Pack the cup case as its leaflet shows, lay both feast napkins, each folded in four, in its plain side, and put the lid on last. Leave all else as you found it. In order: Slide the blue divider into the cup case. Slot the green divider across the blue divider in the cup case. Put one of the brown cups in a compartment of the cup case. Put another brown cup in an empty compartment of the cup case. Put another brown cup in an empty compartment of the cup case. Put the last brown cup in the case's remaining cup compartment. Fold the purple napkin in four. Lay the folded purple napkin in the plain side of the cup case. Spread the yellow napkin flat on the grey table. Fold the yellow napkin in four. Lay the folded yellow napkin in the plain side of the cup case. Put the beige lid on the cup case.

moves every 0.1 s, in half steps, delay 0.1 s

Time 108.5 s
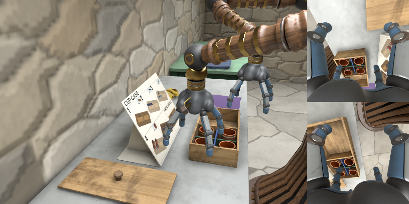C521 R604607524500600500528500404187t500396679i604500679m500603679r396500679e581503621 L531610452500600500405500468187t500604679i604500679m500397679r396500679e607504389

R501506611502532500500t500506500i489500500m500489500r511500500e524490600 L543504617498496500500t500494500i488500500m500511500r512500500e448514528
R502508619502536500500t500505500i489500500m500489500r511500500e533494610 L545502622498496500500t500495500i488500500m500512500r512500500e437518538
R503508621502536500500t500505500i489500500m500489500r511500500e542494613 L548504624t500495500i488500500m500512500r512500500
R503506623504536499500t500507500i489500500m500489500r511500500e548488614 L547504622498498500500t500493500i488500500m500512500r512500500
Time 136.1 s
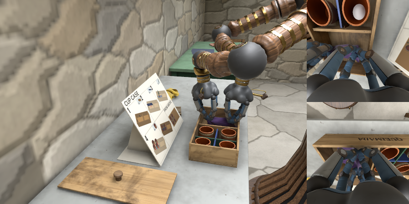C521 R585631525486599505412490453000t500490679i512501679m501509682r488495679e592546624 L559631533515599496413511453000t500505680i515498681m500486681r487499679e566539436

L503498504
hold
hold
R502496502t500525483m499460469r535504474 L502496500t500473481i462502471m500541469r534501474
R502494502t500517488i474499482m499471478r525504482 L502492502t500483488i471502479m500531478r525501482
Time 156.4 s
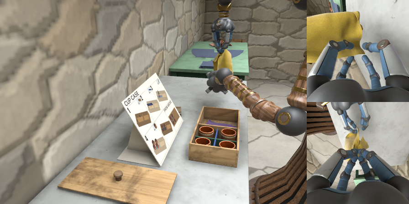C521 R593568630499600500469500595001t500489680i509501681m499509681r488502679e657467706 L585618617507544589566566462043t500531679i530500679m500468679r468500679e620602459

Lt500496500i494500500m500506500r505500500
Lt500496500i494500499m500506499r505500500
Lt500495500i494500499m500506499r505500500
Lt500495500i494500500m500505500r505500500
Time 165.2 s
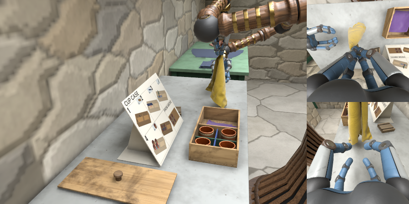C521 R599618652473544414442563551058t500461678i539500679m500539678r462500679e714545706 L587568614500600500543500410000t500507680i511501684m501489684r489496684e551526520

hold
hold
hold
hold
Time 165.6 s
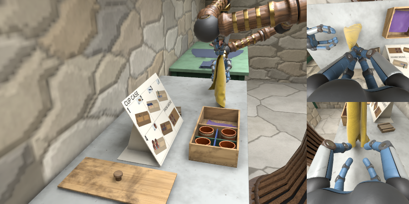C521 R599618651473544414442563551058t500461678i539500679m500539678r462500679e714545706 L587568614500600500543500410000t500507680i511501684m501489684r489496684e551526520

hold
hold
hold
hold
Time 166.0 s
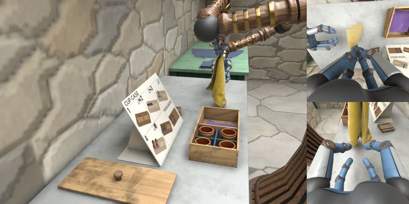C521 R599618651473544414442563551058t500461678i539500679m500539678r462500679e714545706 L587568614500600500543500410000t500507680i511501684m501490684r489496684e551526520

hold
hold
hold
hold
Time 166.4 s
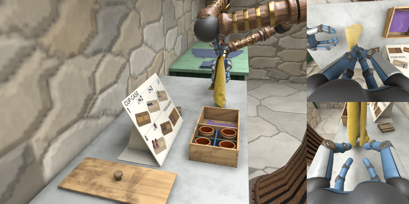C521 R599618651473544414442563551058t500461678i539500679m500539678r462500679e714545706 L587568614500600500543500410000t500507680i511501684m501489684r489496684e551526520

hold
hold
hold
hold
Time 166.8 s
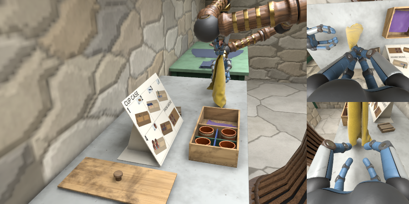C521 R599618651473544414442563551058t500461678i539500679m500539678r462500679e714545706 L587568614500600500543500410000t500507680i511501684m501490684r489496684e551526520

hold
hold
hold
hold
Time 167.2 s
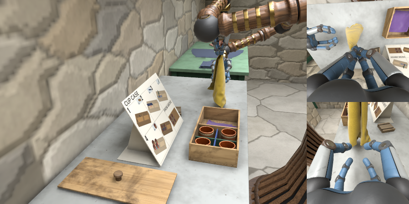C521 R599618651473544414442563551058t500461678i539500679m500539678r462500679e714545706 L587568614500600500543500410000t500507680i511501684m501490684r489496684e551526520

hold
hold
hold
hold
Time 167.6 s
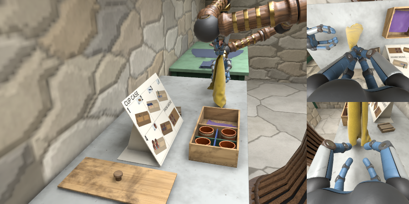C521 R599618651473544414442563551058t500461678i539500679m500539678r462500679e714545706 L587568614500600500543500410000t500507680i511501684m501490684r489496684e551526520

hold
hold
hold
hold
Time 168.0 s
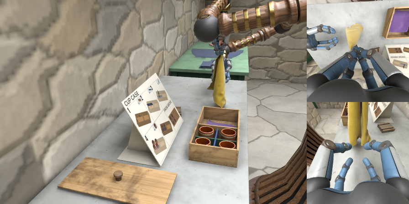C521 R599618651473544414442563551058t500461678i539500679m500539678r462500679e714545706 L587568614500600500543500410000t500507680i511501684m501489684r489496684e551526520

hold
hold
hold
hold
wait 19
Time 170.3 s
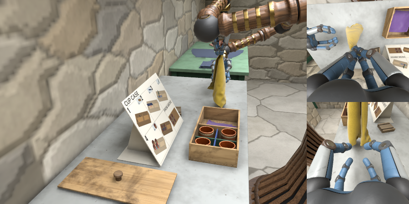C521 R599618651473544414442563551058t500461678i539500679m500539678r462500679e714545706 L587568614500600500543500410000t500507680i511501684m501489684r489496684e551526520

hold
hold
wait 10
R499498496499496494500 L502496498500510500500e494476499
R497496494496492488500 L502494498500524500500e487448494
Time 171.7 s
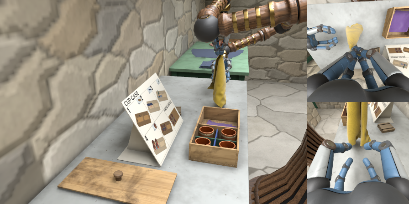C521 R599618651474544414442564550058t500461678i539500679m500539678r462500679e714545706 L587568614500600500542500409000t500507680i511501684m501490684r489496684e551526520

R491492491493484479500 L499490496500542500500e485426492
R486492488491474469500 L501484496500558500500e489440494
R483490482486468462500 L501480496502570500500e495468497
R483490480483466458500 L502482498502574500500e498482500
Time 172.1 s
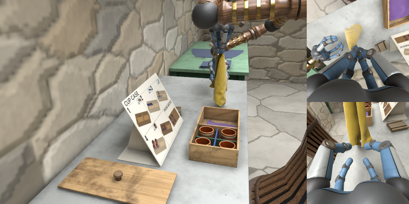C521 R598617650495541409449577538058t500461678i539500679m500539678r462500679e699542709 L587566614500600500507500400000t500507680i511501684m501489684r489496684e549513518

R485490482484468460500e369524478 L502482498500576500500
R487492484485472466500e390536467 L504480497500576500500
R494494487488480476500 L504480497500576500500
R498496490492488485500 L503482495500576500500e498458500
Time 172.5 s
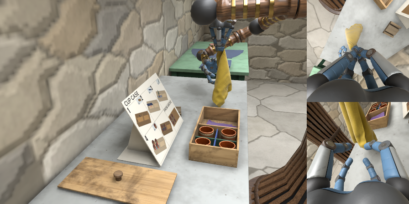C521 R595615646525527407466592518058t500461678i539500679m500539678r462500679e672545706 L587562614500600501452501412000t500507680i511502684m502489684r490495683e548509518

R501498494497494492500 L504482497500574500500e498450500
R501498496 L502482498500566500500e500476502
R501498496500500500500 L502488498500548500500e500498502
L499494496502530500500
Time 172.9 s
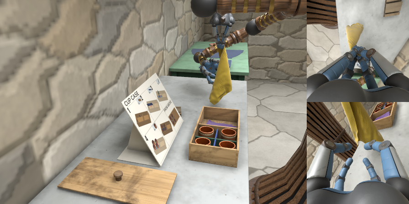C521 R595614646530523407470594514058t500461678i539500679m500539678r462500679e665546704 L587558614500600500415500448000t500507680i511502684m502489684r490495683e548501518

L501496496500514500500
L502496498500504500500r545505467
hold
hold
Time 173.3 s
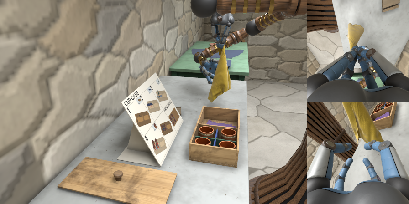C521 R595614646530523407470594514058t500461678i539500679m500539678r462500679e665547704 L587558614500600500410501457000t500507680i511502684m502489684r490495683e548501518

hold
hold
hold
hold
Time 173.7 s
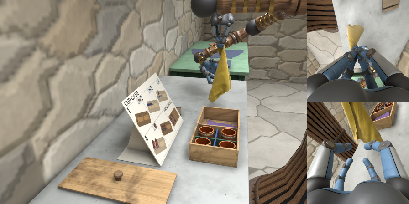C521 R595614646530523407470594514058t500461678i539500679m500539678r462500679e665547704 L587558614500600500410500456000t500507680i511502684m502489684r490495683e548502518

hold
L501498496500502500500
hold
hold
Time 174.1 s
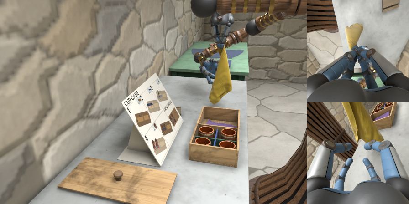C521 R595614646530523407470594514058t500461678i539500679m500539678r462500679e665547704 L587558614500600500410500457000t500507680i511502684m502489684r490495683e548502518

L502498498
hold
hold
hold
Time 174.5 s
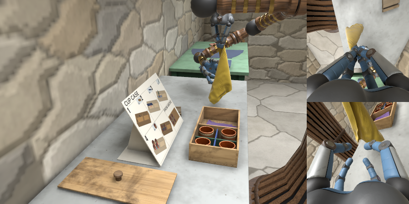C521 R595614646530523407470594514058t500461678i539500679m500539678r462500679e665547704 L587558614501600500410500457000t500507680i511502684m502489684r490495683e548502518

hold
hold
hold
hold
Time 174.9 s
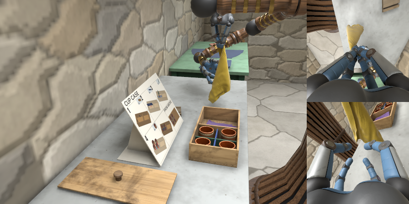C521 R595614646530523407470594514058t500461678i539500679m500539678r462500679e665547704 L587558614500600500410500457000t500507680i511502684m502489684r490495683e548502518

hold
hold
hold
hold
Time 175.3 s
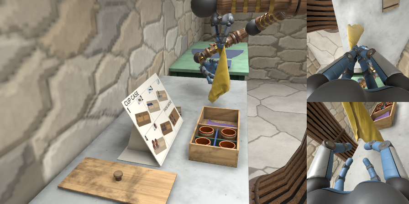C521 R595614646530523407470594514058t500461678i539500679m500539678r462500679e665547704 L587558614500600500410500457000t500507680i511502684m502489684r490495683e548502518

hold
hold
hold
hold
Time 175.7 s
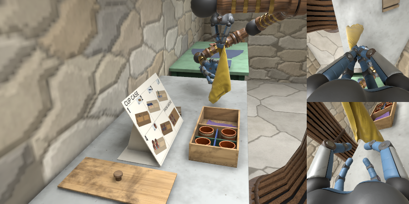C521 R595614646530523407470594514058t500461678i539500679m500539678r462500679e665547704 L587558614500600500410500457000t500507680i511502684m502489684r490495683e548502518

hold
hold
hold
hold
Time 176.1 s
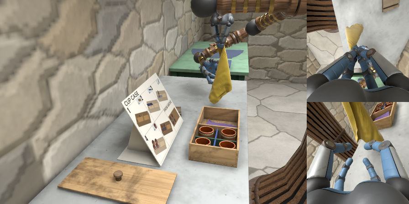C521 R595614646530523407470594514058t500461678i539500679m500539678r462500679e665547704 L587558614500600500410500457000t500507680i511502684m502489684r490495683e548502518

hold
hold
hold
hold
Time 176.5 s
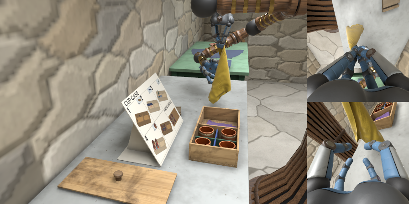C521 R595614646530523407470594514058t500461678i539500679m500539678r462500679e665547704 L587558614500600500410500457000t500507680i511502684m502489684r490495683e548502518

hold
hold
hold
hold
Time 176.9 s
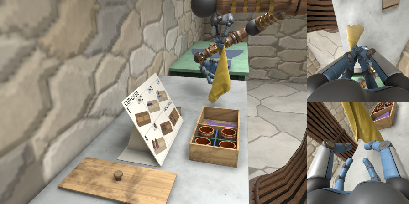C521 R595614646530523407470594514058t500461678i539500679m500539678r462500679e665547704 L587558614500600500410500457000t500507680i511502684m502489684r490495683e548502518

hold
R501498496
R505500483
R511500468
R517502453
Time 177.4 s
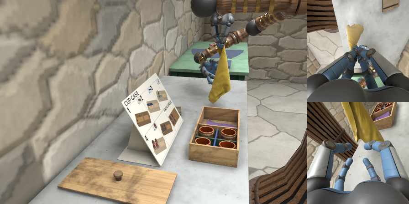C521 R596615643530523407470594514058t500461678i539500679m500539678r462500679e666547704 L587558614501600500410500457000t500507680i511502684m502489684r490495683e548502518

R518504445
R519504442
R519502442e510510498
R517502443e508510497
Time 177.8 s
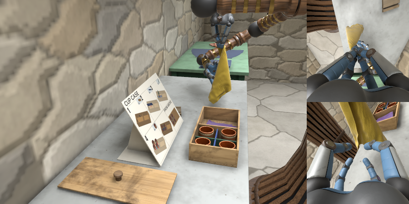C521 R599616632530523407470594514058t500461678i539500679m500539678r462500679e670550704 L587558614501600500410501457000t500507680i511502684m502489684r490495683e548502518

R518504445t500502500i497500500m500498500r502500500e507512495
R517502453t500504500i495500500m500496500r504500500e505512495
R513500464i495500500r504500500e503510495
R507500479t500504500i495500500m500496500r504500500e497506496
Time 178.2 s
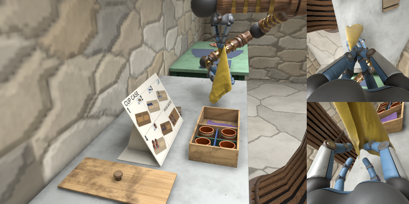C521 R602617622530523407470594514055t500463678i537500679m500537679r463500679e673551703 L587558614501600500410501457000t500507680i511502684m502489684r490495683e548502518

Rt500504500i495500500m500496500r504500500e495504497
Ri495500500m500496500r504500500
R502498498t500504500i495500499m500496500r504500500
Rt500504500i495500499m500496500r504500500
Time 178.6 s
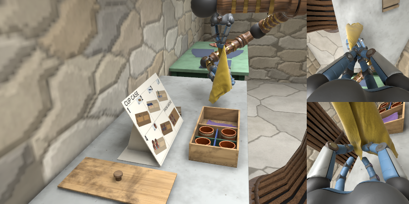C521 R603617620530523407470594514044t500468678i530500679m500532679r468500679e673552703 L587558614500600500410500457000t500507680i511502684m502489684r490495683e548502518

Ri495500500m500496500r505500500
Rt500504500m500496500r505500500
Rt500504500i496500500m500495500r505500500
Ri495500500m500495500r505500500
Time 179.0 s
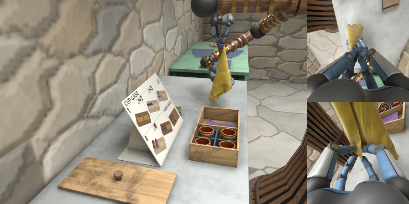C521 R603617620530523407470594514036t500472678i526500679m500528679r473500679e673552703 L587558614500600500410500457000t500507680i511502684m502489684r490495683e548502518

Rt500504500i495500500m500495500r505500500
Rt500504501i495500500m500495500r505500500
Rt500504501i495500500m500495500r505500500
Rt500505500i495500500m500495500r505500500
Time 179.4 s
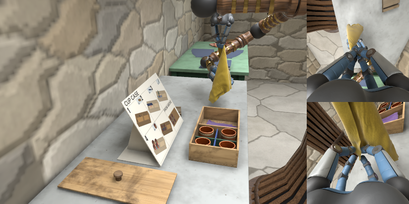C521 R603617620530523407470594514024t500478679i520500679m500522679r479500679e673552703 L587558614500600500410500457000t500507680i511502684m502489684r490495683e548502518

Rt500506500i495500500m500495500r505500500
Rt500506500i494500500m500495500r506500500
Rt500505500i494500500m500494500r506500500
Rt500506500i494500500m500494500r506500500
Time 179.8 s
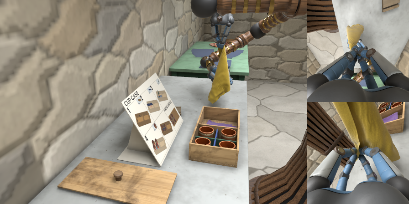C521 R603617620530523407470594514012t500485679i514500679m500516679r485500679e673552703 L587558614500600500410500457000t500507680i511502684m502489684r490495683e548502518

Rt500506499i494500499m500494499r506500499
Rt500507499i492499500m500493499r507500499
Ri491499500m500492499r509500501
Rt500503498i496499497m499491499r509500500
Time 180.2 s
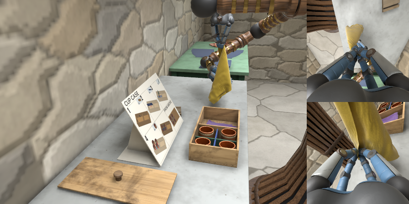C521 R603617620530523407470594514007t500487681i511501682m501514681r488500681e673552703 L587558614500600500410500457000t500507680i511502684m502489684r490495683e548502518

Rt500508496i488499495m500489494r513500495
Rt500519489i472499485m499475483r526501483
Rt500527484i459499475m498463472r538501472
Rt500530480i453498468m498458468r542501466
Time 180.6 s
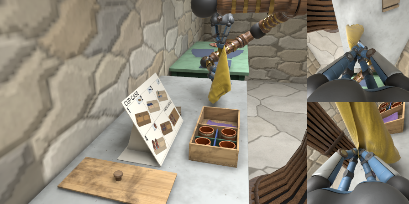C521 R603617620530523407470594514004t500489680i510502683m501513682r491500683e673552703 L587558614500600500410500457000t500507680i511502684m502489684r490495683e548502518

Ri454498467
hold
Rm500460469r543501467
hold
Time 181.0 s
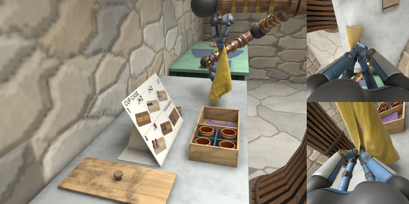C521 R603617620530523407470594514003t500489680i509502683m500512681r491499683e673552703 L587558614500600500410500457000t500507680i511502684m502489684r490495683e548502518

hold
hold
hold
hold
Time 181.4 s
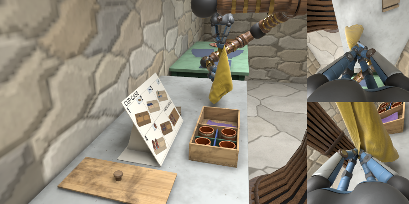C521 R603617620530523407470594514003t500489680i509502683m500512681r491499683e673552703 L587558614500600500410500457000t500507680i511502684m502489684r490495683e548502518

hold
hold
hold
hold
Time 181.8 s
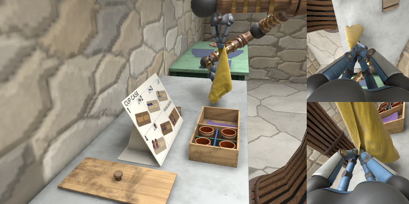C521 R603617620530523407470594514003t500489680i509502683m500512681r491499683e673552703 L587558614500600500410500457000t500507680i511502684m502489684r490495683e548502518

hold
hold
hold
hold
R507490503506502499500 L507502491500510500500
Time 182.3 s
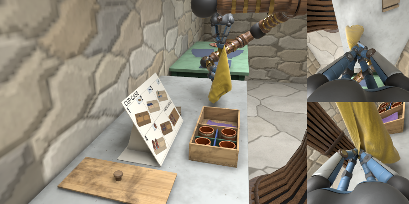C521 R603617620530523407470594514003t500489680i509502683m500512681r491499683e673552703 L587558614500600500410500457000t500507680i511502684m502489684r490495683e548502518

R514476510516502498500 L512508484500522502500
R523456521530504495500e523416541 L522516472500540502500e496510486
R533438531541508494500e534384551 L528524461500558500500e495514479
R540426536551510492500e555386544 L533528454500570498500e492522475
